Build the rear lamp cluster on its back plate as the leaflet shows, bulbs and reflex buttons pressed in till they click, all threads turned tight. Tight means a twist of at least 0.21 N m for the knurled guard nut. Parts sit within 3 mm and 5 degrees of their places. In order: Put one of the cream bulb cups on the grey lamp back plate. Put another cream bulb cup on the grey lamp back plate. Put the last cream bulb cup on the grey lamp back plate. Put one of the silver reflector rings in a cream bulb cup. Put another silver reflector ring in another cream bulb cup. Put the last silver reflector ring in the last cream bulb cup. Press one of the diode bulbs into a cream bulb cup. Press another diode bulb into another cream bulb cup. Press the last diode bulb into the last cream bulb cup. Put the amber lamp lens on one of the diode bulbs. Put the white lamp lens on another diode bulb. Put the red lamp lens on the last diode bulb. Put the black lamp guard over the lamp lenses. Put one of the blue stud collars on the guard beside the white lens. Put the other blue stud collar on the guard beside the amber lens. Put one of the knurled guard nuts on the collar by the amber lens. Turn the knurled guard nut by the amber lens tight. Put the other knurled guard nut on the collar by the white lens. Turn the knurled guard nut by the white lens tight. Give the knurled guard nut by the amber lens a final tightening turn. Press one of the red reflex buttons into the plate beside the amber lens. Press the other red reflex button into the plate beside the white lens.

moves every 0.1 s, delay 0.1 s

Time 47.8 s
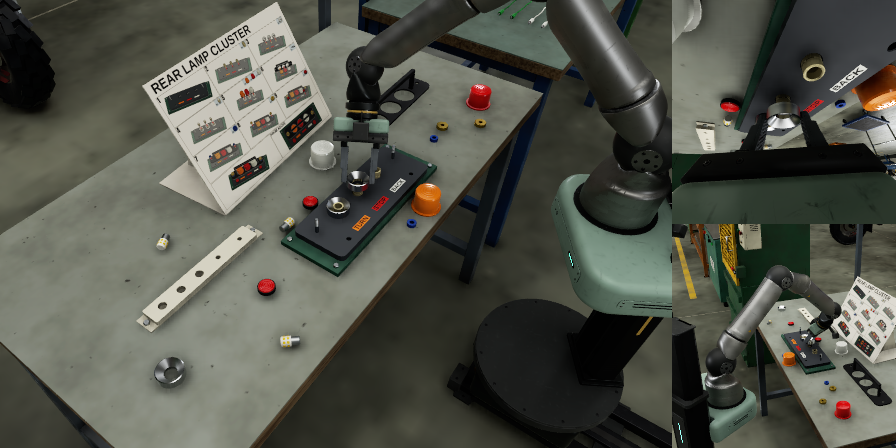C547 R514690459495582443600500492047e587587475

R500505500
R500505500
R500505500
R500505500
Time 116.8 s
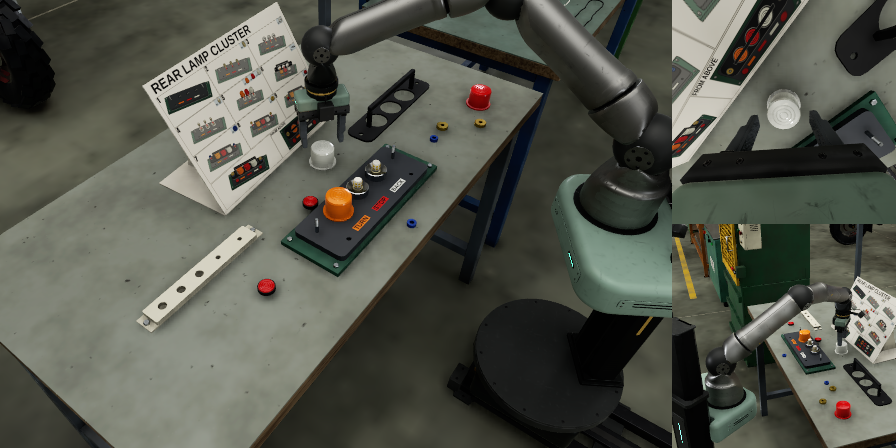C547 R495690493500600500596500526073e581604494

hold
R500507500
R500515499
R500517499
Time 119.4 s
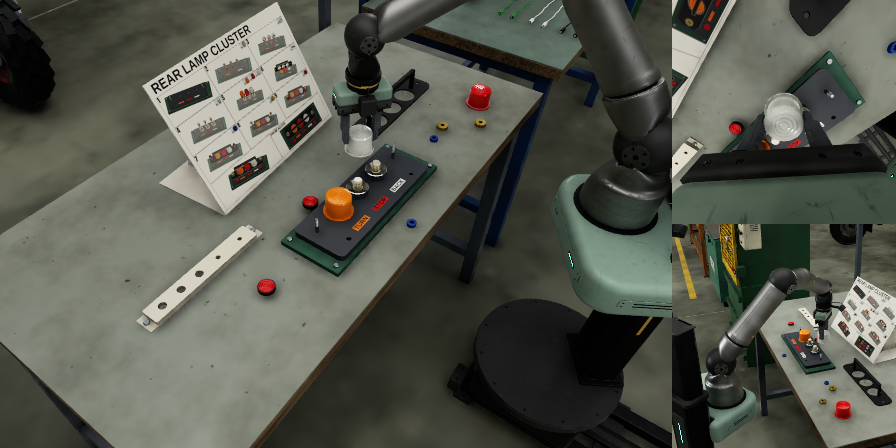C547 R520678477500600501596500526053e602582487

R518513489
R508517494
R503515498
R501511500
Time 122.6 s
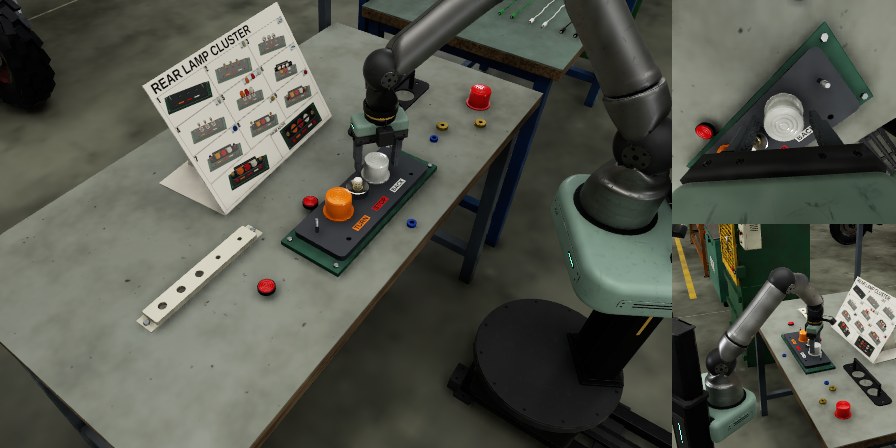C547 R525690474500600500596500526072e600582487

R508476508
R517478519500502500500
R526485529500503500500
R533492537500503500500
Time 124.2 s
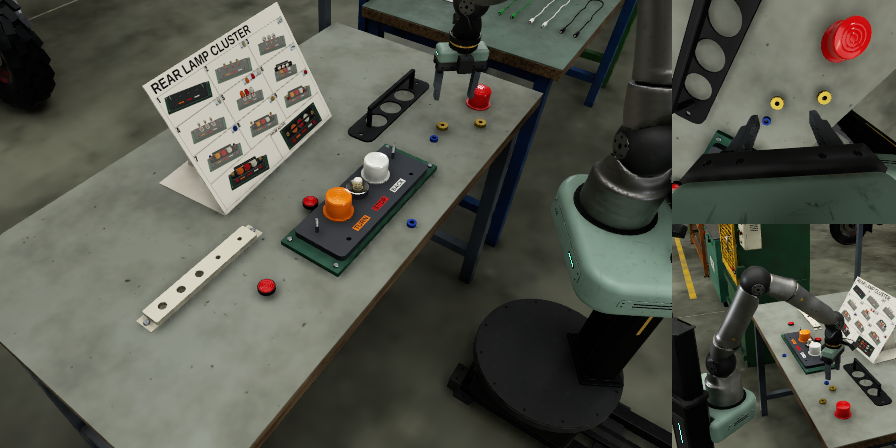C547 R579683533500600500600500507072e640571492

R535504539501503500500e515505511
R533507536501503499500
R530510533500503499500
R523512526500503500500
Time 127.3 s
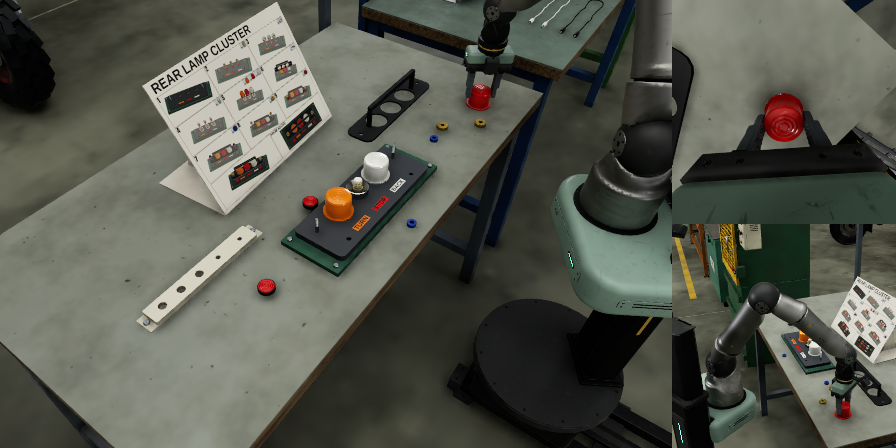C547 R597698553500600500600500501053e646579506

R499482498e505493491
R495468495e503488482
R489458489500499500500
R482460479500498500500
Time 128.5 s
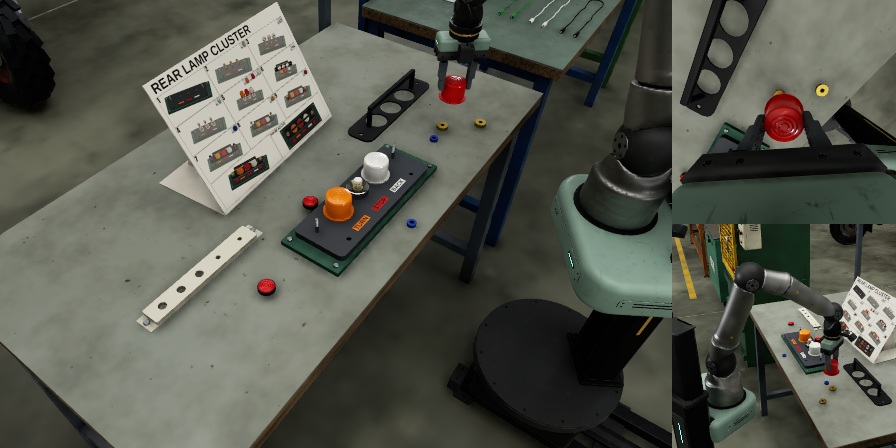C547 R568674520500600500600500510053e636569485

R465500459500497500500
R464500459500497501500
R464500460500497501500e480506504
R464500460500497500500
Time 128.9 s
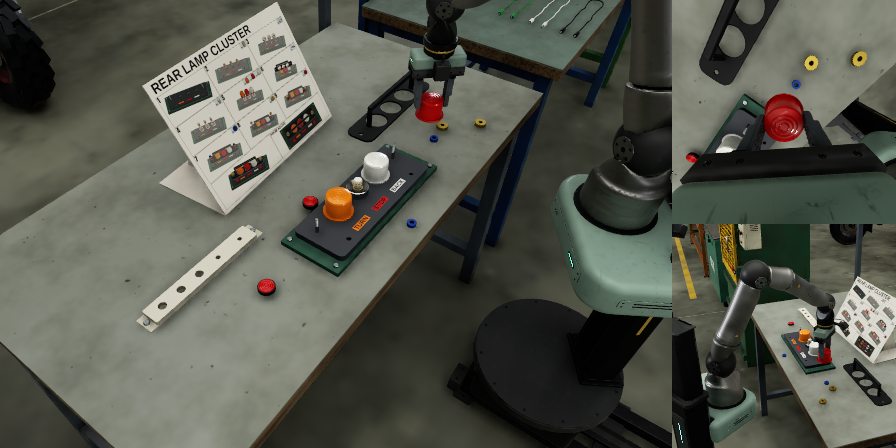C547 R552674502500600500599500515053e627570485

R464501460500496500500
R464501459500496500500
R465500460500497501500
R464500460500497501500
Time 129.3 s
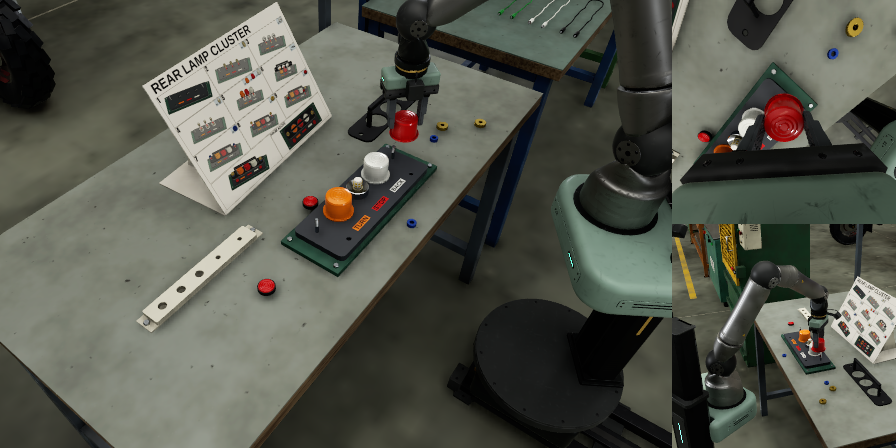C547 R536674485501600500598499520053e614574485

R465501460500497500500e468515499
R465504460499497500500
R467508462499497501500
R475514471500497501500
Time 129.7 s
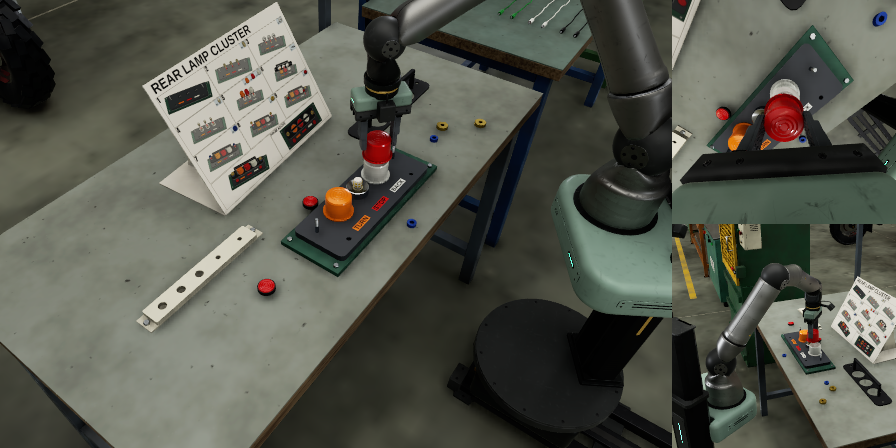C547 R520676467501600500597500524053e599581483

R484518482
R492518492
R497516497
R500511500
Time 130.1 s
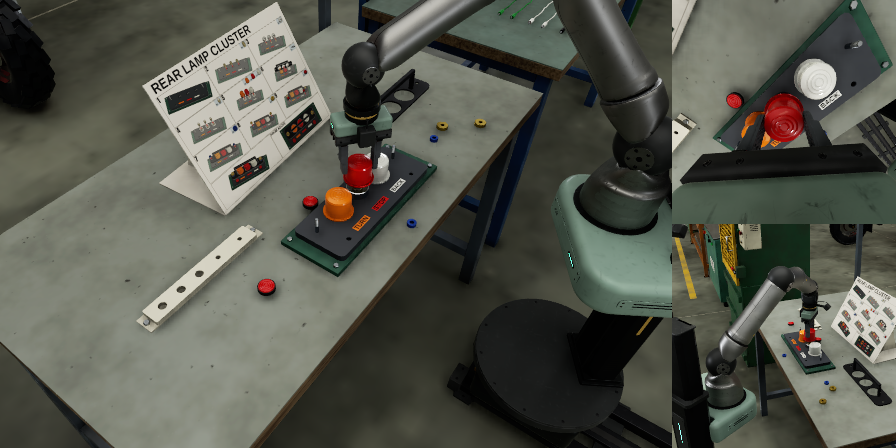C547 R514683460500600500596500526053e593586482

R501506500
hold
hold
hold
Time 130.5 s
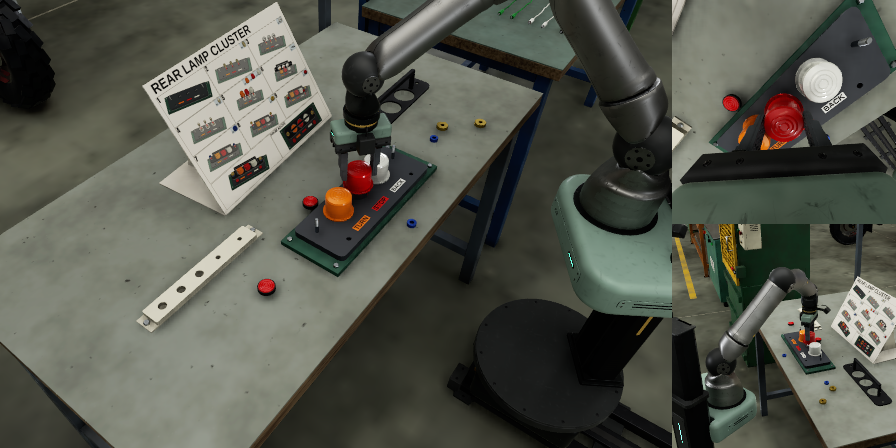C547 R514685460500600500596500526053e592586482

R500501500
R500503500
R500504501
R500505501
R500505500e497504504
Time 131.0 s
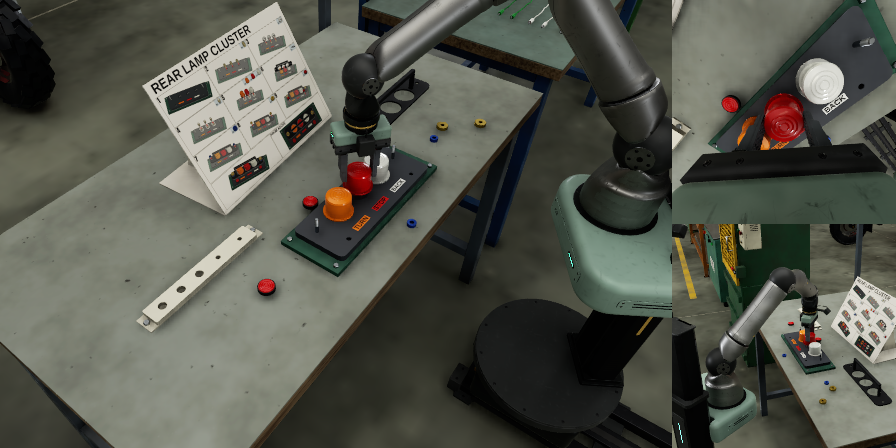C547 R514687460500600500596500526053e592587483

R500505500
R500505500
R500505500
R500505500
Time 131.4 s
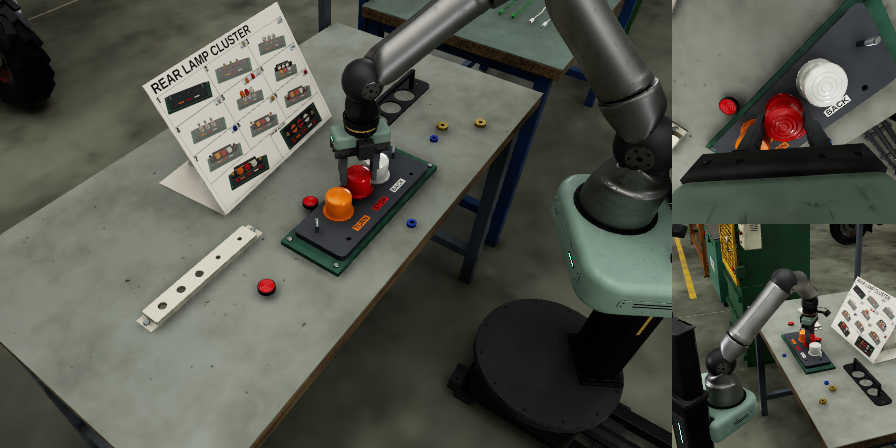C547 R514689460500600500596500526053e591588484

R500505500
R500504499
R500503500
R500502500
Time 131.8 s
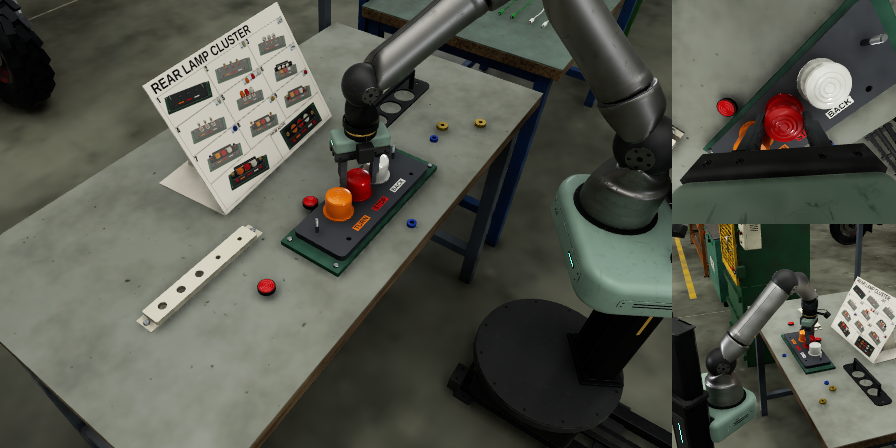C547 R514691460500600500596500526053e590588484

hold
hold
hold
R500500501500500500510
R500500500500500500508
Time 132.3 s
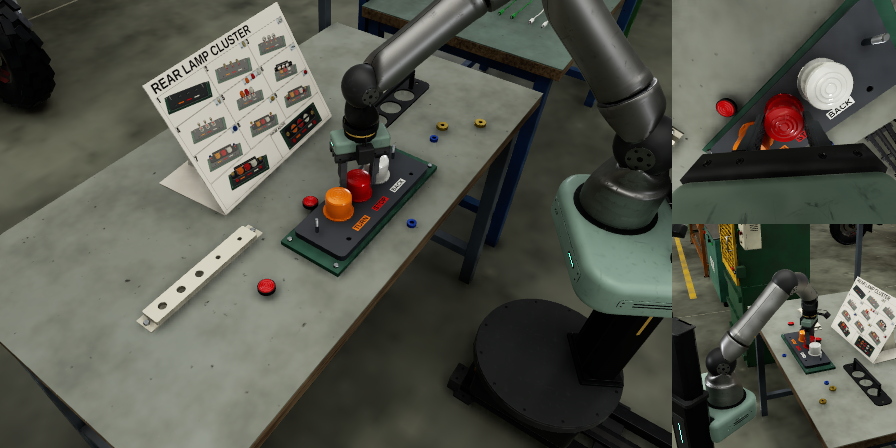C547 R514692460500600500596500526058e590589484

R500500500
hold
R500496500
R500489500
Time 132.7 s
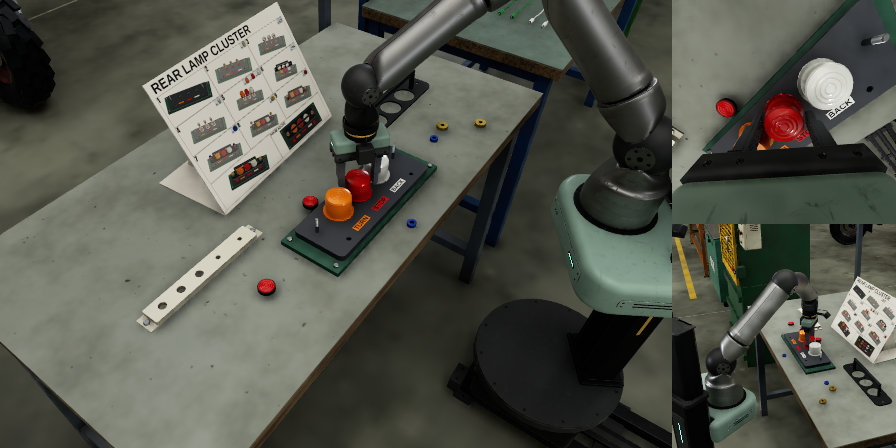C547 R514691460500600500596500526061e590588484

R501481504500501500500
R503475509500502500500
R506476520500506500500
R509483535500510500500e518492510
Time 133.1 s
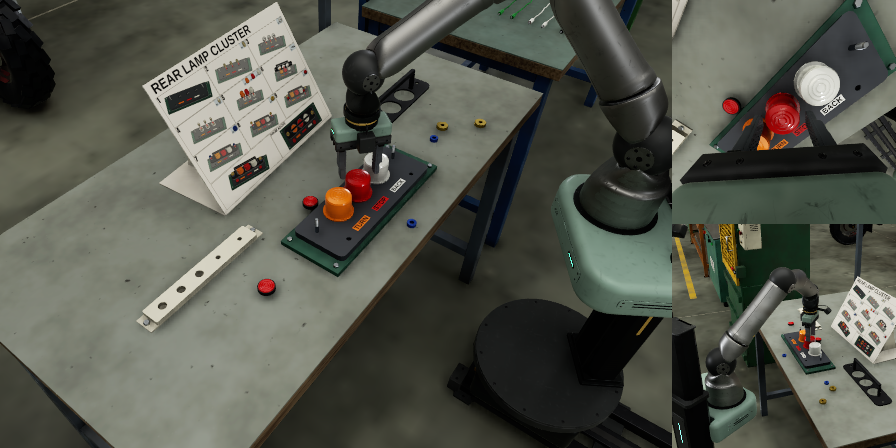C547 R515683463500600500597500524061e596584483

R512490545500513499500e519494514
R513495549500514500500e517495513
R513498549500514500500e516496512
R514500549500514500500e514498512
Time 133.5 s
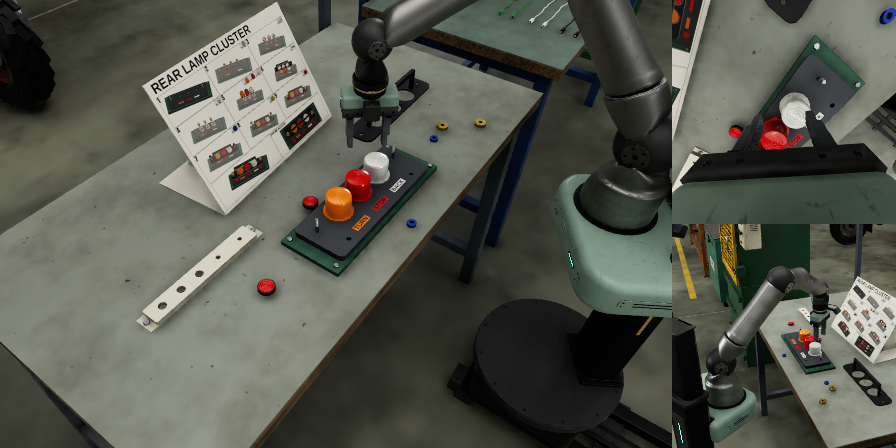C547 R520678483500600500600500504061e603582489

R514501549500514500500e513500512
R513500548500514500500e511501513
R513500549500514500500e509502513
R513501549500514500500e508503513
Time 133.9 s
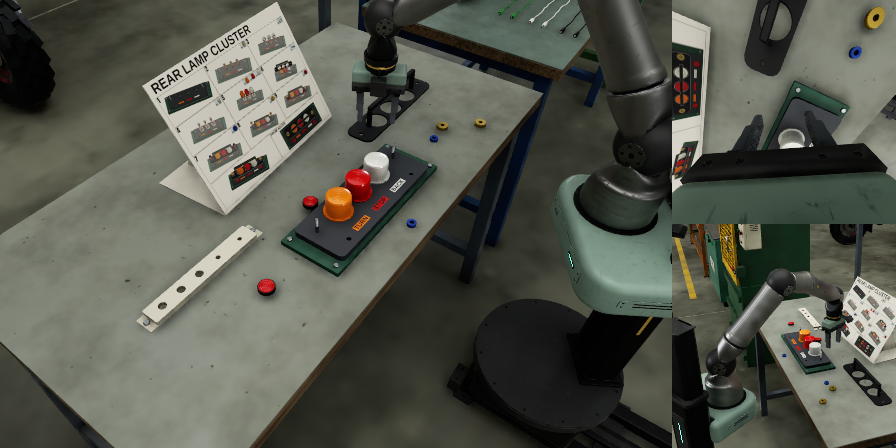C547 R526679504500600500599500483061e609582495

R514501548500514500500e507505513
R513501549500514500500e507506514
R514502549501514500500e505508515
R513503548501514500500e504509515
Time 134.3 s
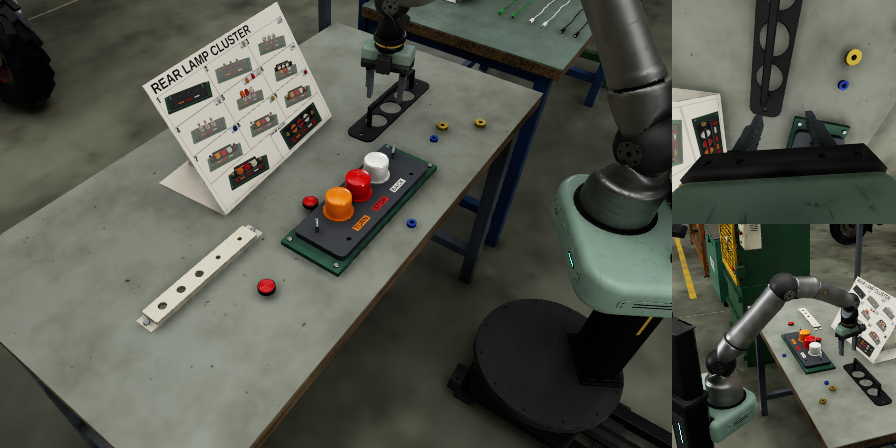C547 R533679526500600499593500462061e612584501

R513505545500513500500e502510516
R511509541500511500500e500511515
R508511530500509500500e499511512
R504512517e499508508
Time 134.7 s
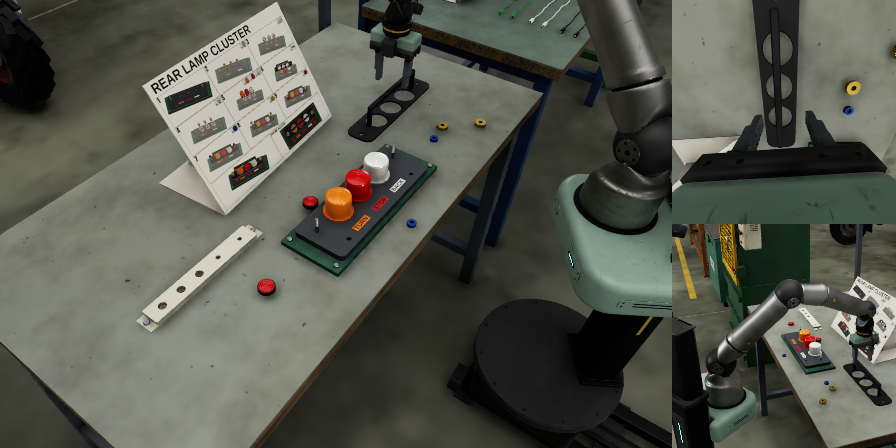C547 R538682545500600500584500446061e612589507

R502510507501502500500e498505505
R500506502
R500503500
hold
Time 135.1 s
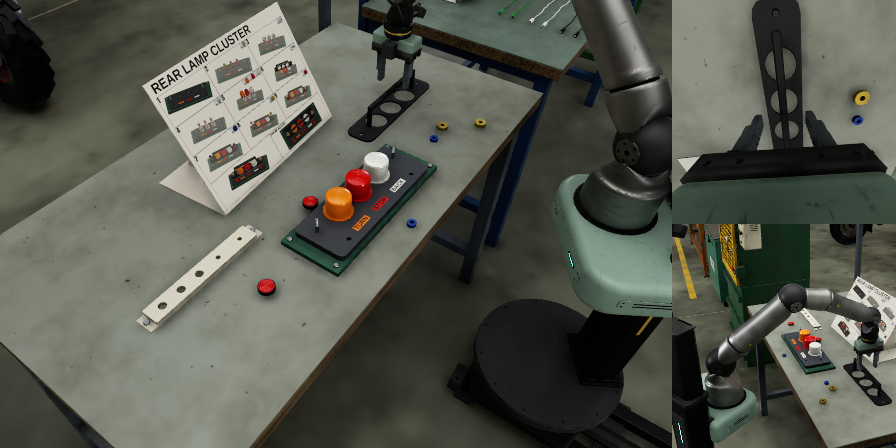C547 R539686548500600500582500443061e612591509

hold
hold
R500500500500500500471
hold
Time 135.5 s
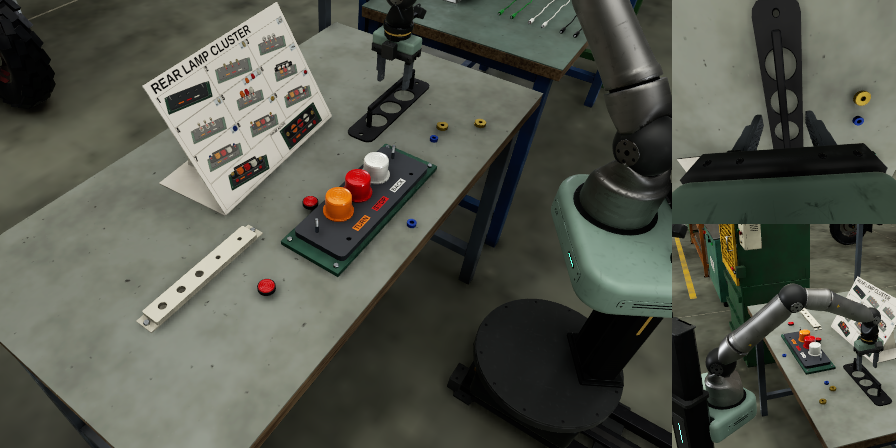C547 R539686548500600500582500443043e612591509

hold
hold
R500502500
R500506500
R500509500
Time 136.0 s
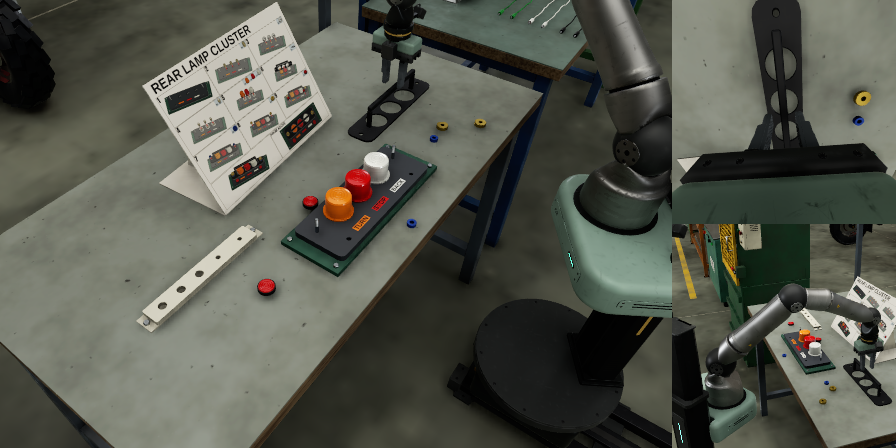C547 R539686548500600500582500443032e612591509

R500509500
R500507500
R500505500
hold
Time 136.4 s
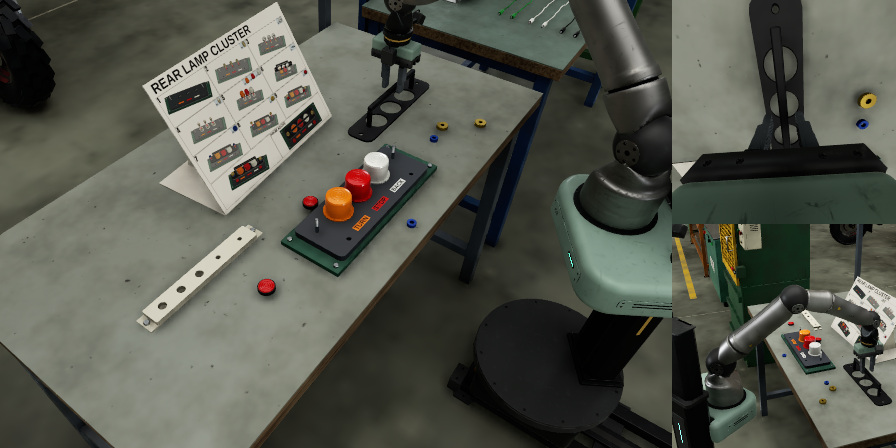C547 R539690548500600500582500443032e611592510

hold
hold
R500500500500500500475
hold
hold
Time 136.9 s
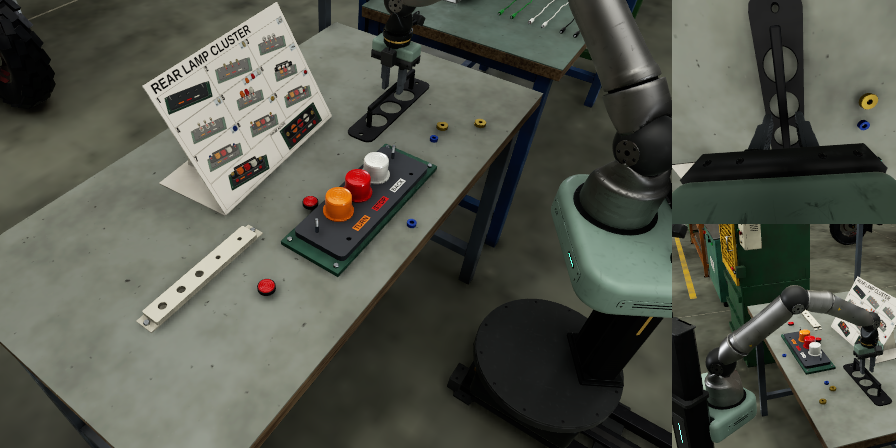C547 R539690548500600500582500443014e611592510

hold
R500496500
R500488500
R499476496
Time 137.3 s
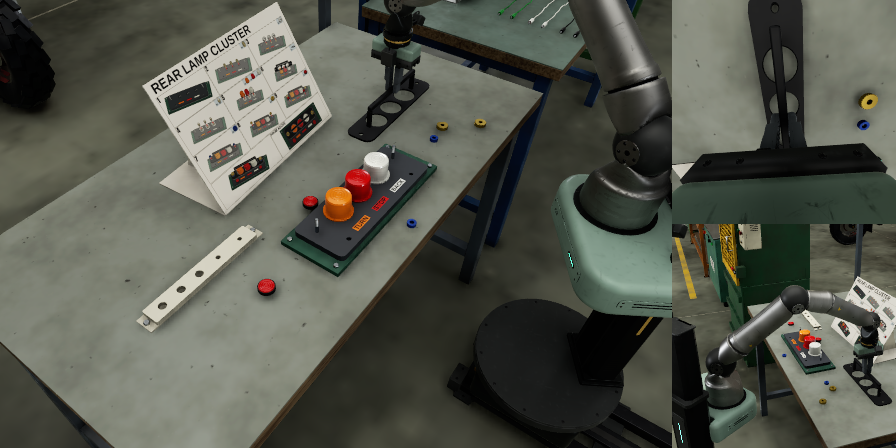C547 R539689548500600500582500443012e611591509

R498463490
R495459480
R491463470e504483482
R488472461e502485481
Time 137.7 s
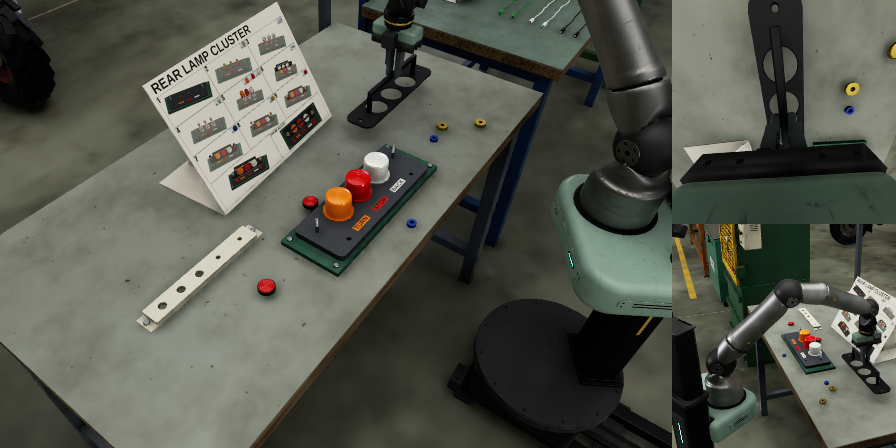C547 R537674541500600500582500443012e613584502

R488482455e499487479
R487489451e497489479
R487494451500501500500e495490480
R486496451e494492482
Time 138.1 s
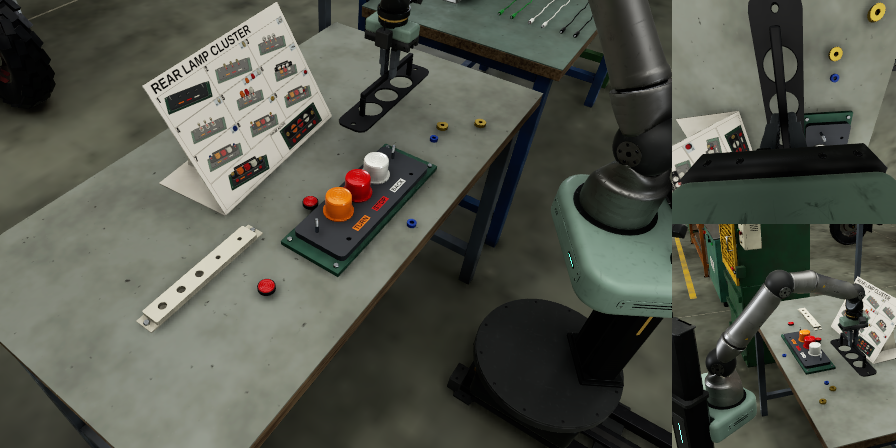C547 R531667521500600501582500443012e612579492

R486497450
R486497450
R487497450
R487498450
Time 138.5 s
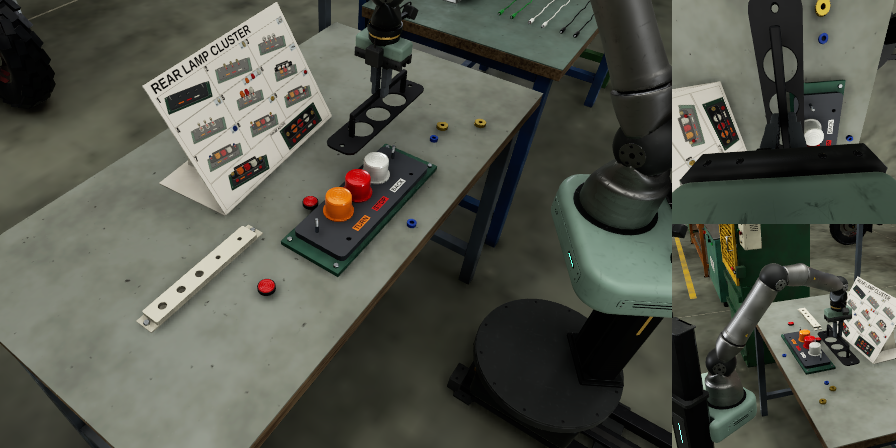C547 R525665499500600500581500442012e609576484

R487498451e490500487
R486499451499501500500e488502489
R486500451e486502487
R487502452e486503486
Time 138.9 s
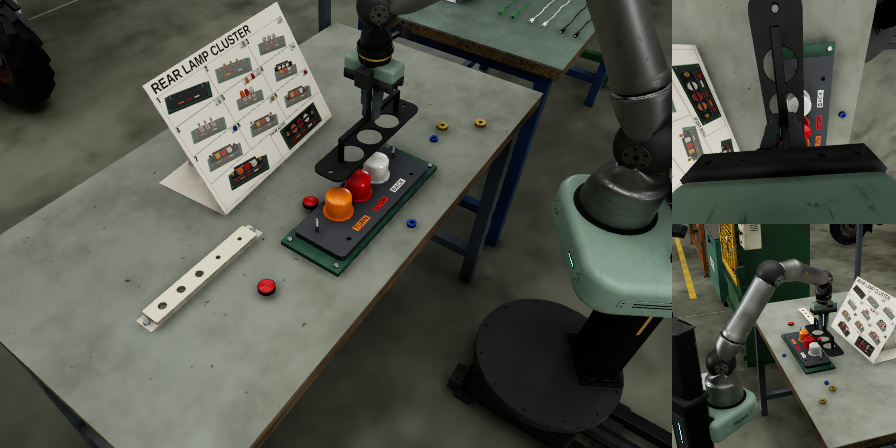C547 R519665478500600500581500441012e604576478

R489506457e485505488
R491509468
R495511482
R498510494
